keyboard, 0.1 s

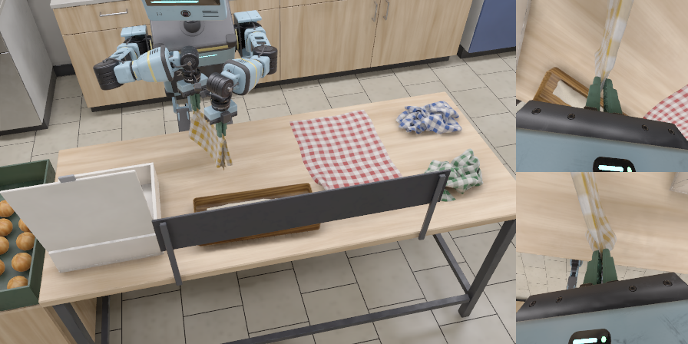R -282 1172 1513, 0 99 -10, -83 -6 -56, 5. L -174 1172 1355, -6 100 -3, 83 7 55, 7. Base. Camera 1386, -2 71 70, 100 3 0

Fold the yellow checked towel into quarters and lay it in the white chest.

R> a7 r7 s6 k1 q4 j1 z2 L> d6 r6 w3 q4 j1 x1
